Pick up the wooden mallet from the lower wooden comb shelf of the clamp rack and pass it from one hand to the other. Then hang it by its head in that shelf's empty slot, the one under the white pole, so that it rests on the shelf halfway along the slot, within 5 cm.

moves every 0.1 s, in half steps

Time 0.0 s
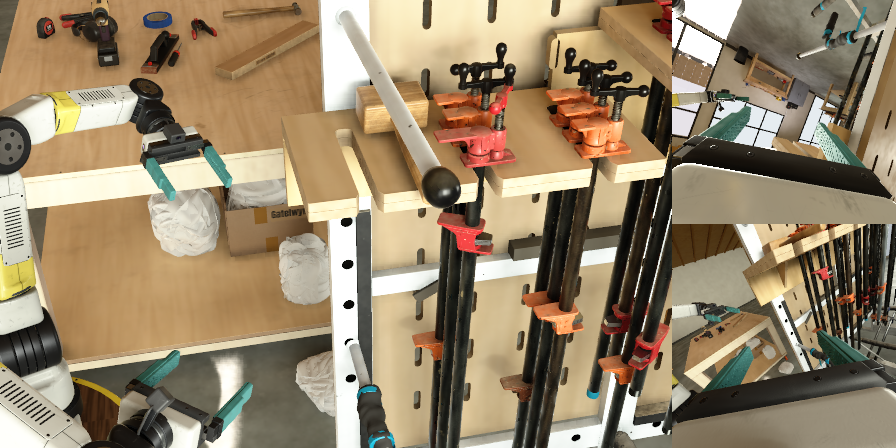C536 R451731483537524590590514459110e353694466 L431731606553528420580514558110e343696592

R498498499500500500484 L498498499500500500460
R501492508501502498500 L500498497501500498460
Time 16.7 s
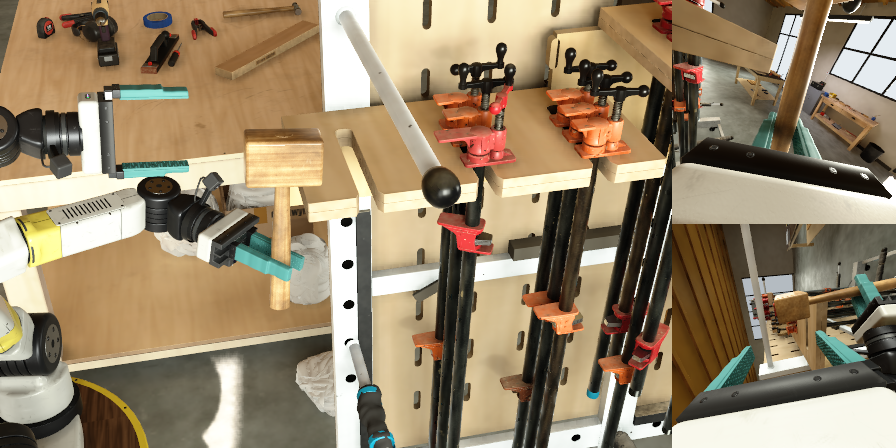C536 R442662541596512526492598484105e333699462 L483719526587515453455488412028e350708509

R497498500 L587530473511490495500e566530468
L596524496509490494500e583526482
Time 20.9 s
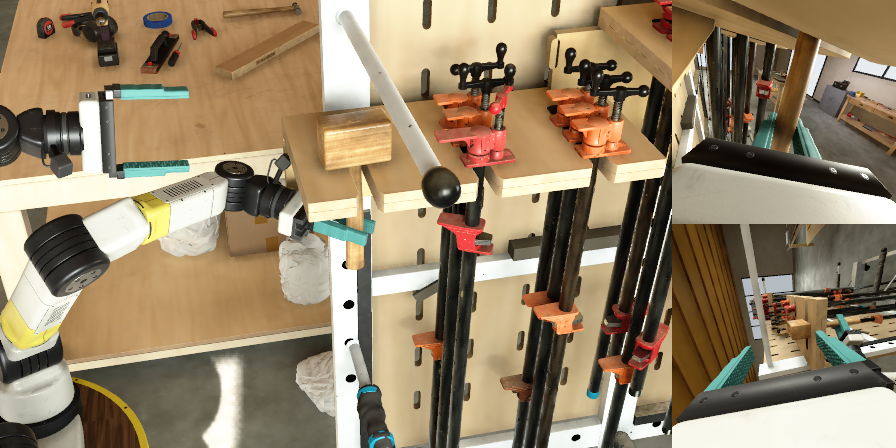C536 R442662542596513526491598484105e334699462 L511731568592515464463500407028e390710528

L498502499500500500540
L497498500500500500523
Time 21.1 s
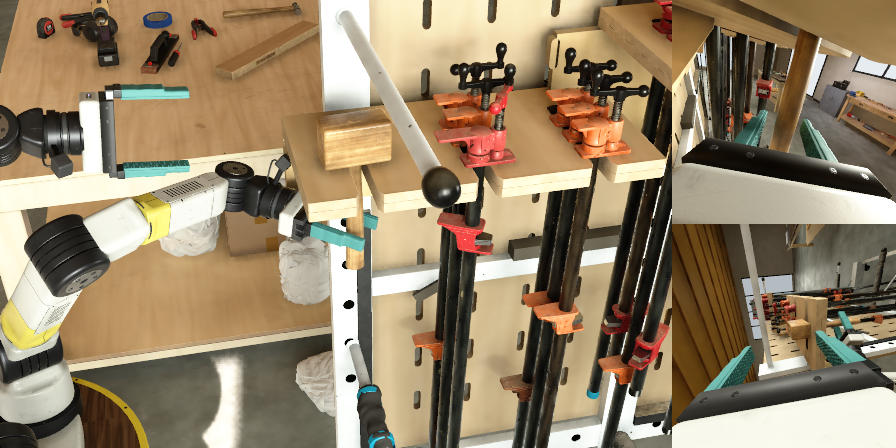C536 R442662542596513526491598484105e334699462 L511731568592515464463500407068e390710528

L496498499
hold
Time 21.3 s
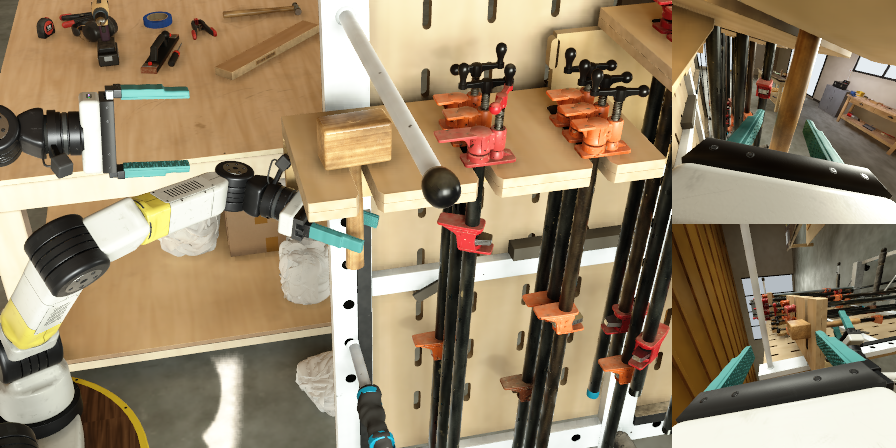C536 R442662542596513526491598484105e334699462 L511731568592515464463500407068e390710528

L494498501
L479496505
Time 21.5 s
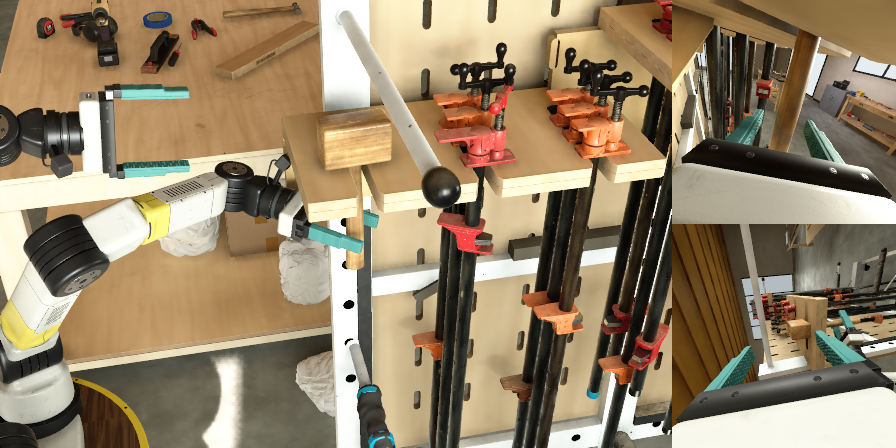C536 R442662542596513526491598484105e334699462 L511731568592515464463500407070e390710528

L460492509
L438488512
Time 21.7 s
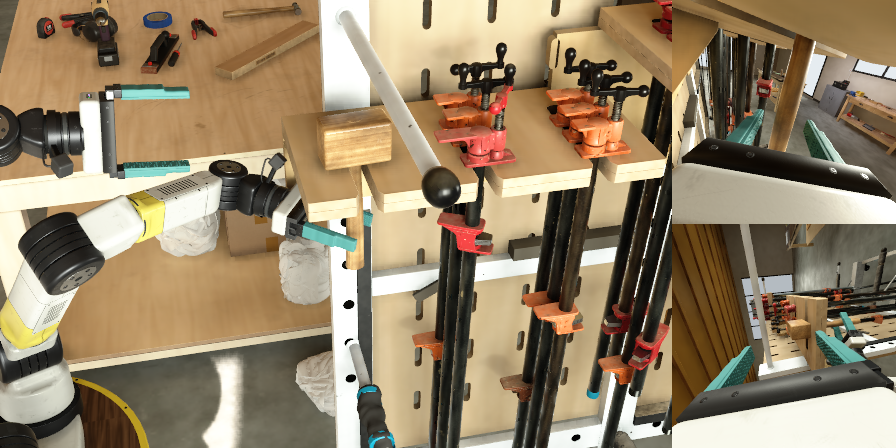C536 R442662542596513526491598484105e334699462 L507730569592515464463500407070e387709528

L421486515e455480495
L414484515e453482494
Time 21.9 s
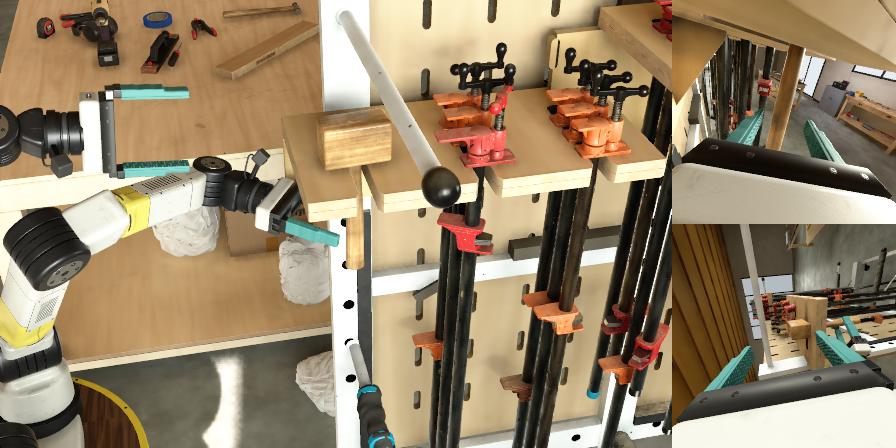C536 R442662542596513526491598484105e334699462 L501729570592515464463500407070e381706527

L418486513e456484493
L434488510e466488496
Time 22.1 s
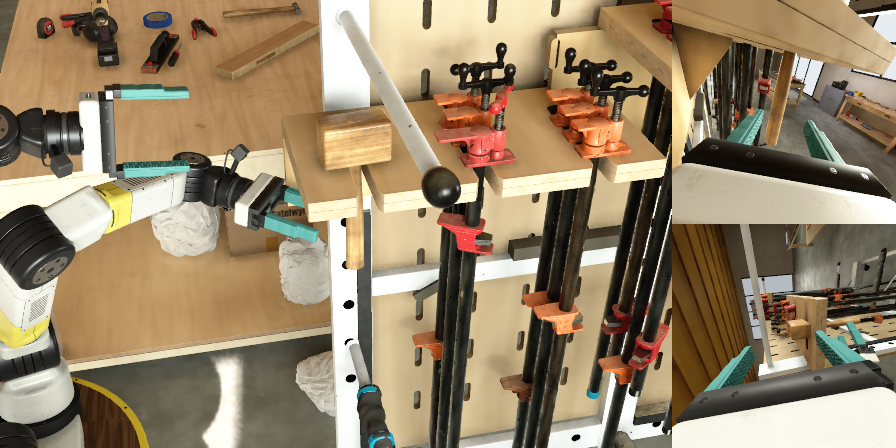C536 R442662542596513526491598484105e334699462 L489728572592515464464500407070e376705526

L454492507e478494497
L476496503
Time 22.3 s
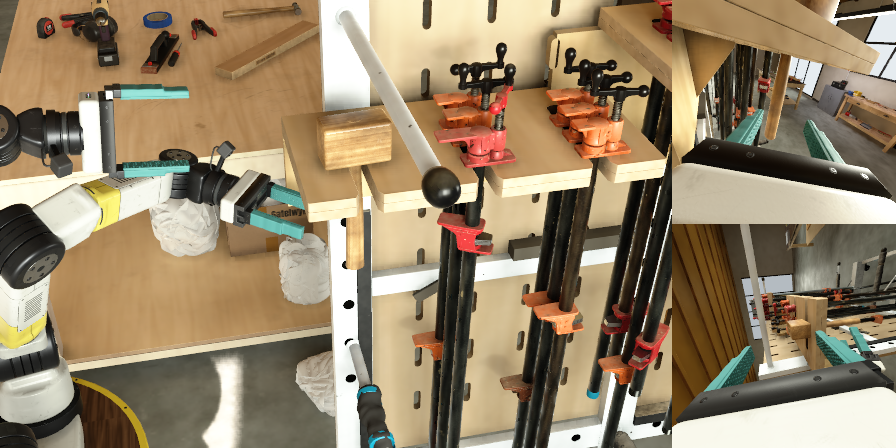C536 R442662542596513526491598484105e334699462 L485727573592515464464500407070e373704526

hold
L497498500
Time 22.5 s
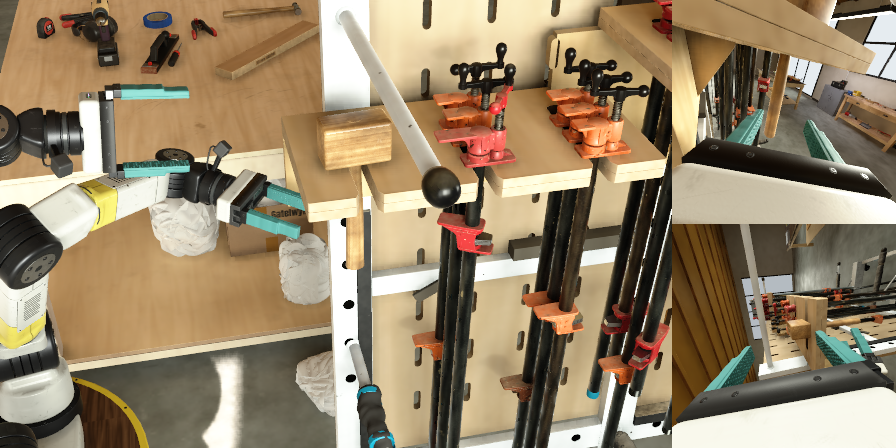C536 R442662542596513526491598484105e334699462 L484727573592515464463500407070e373704526

hold
L497498500
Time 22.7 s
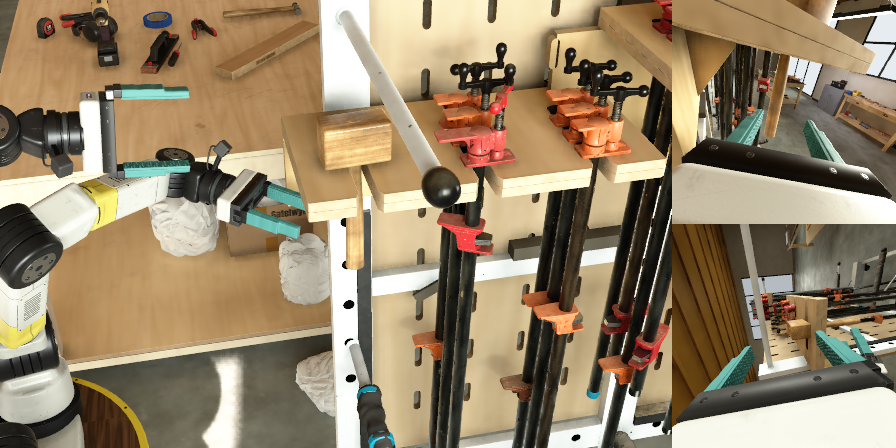C536 R442662542596513526491598484105e334699462 L484727573592515464463500407070e373704526

hold
hold
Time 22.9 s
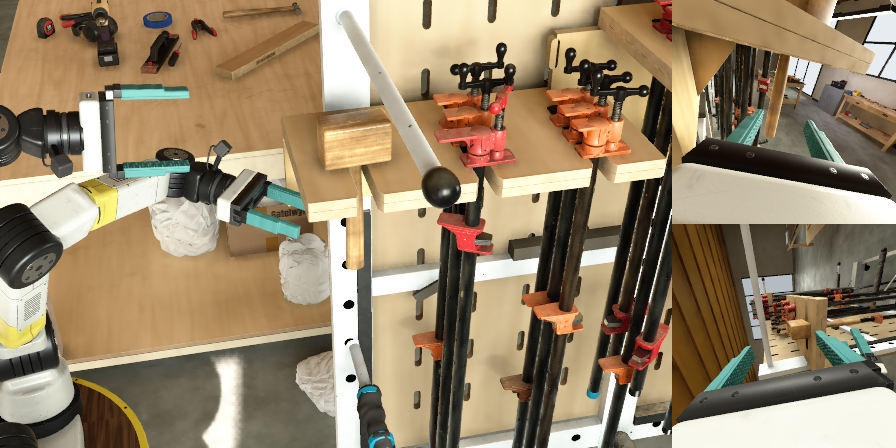C536 R442662542596513526491598484105e334699462 L484727573592515464463500407070e373704526

hold
hold
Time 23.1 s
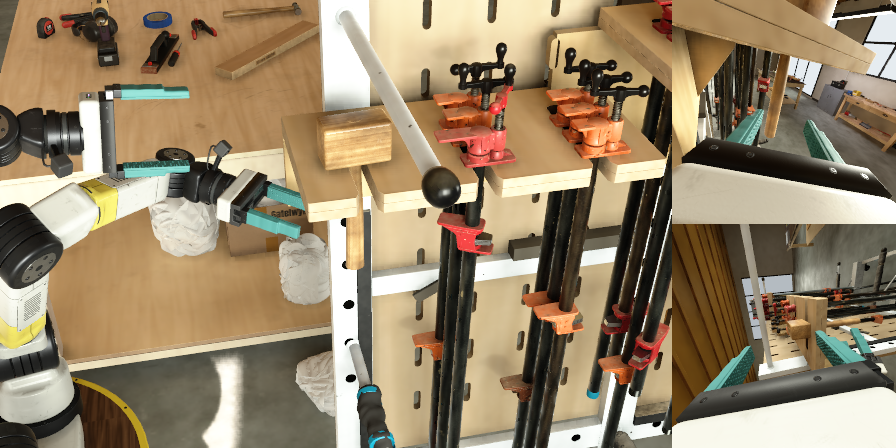C536 R442662542596513526491598484105e334699462 L484727573592515464463500407070e373704526

hold
hold
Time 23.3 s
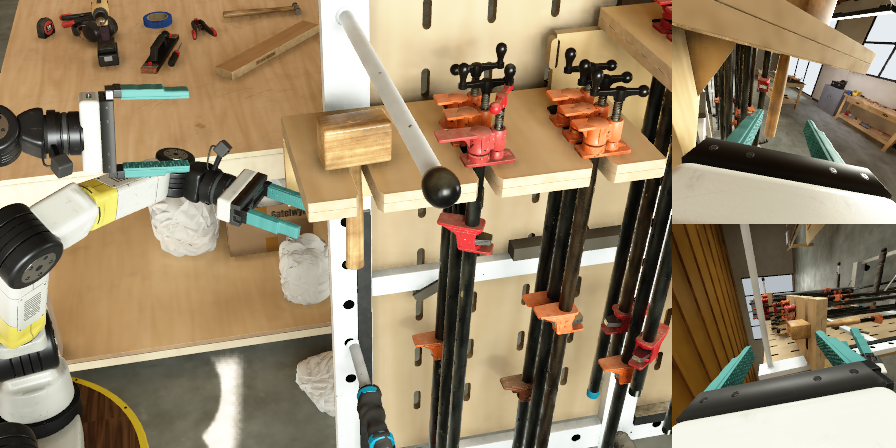C536 R442662542596513526491598484105e334699462 L484727573592515464463500407070e373704526

done
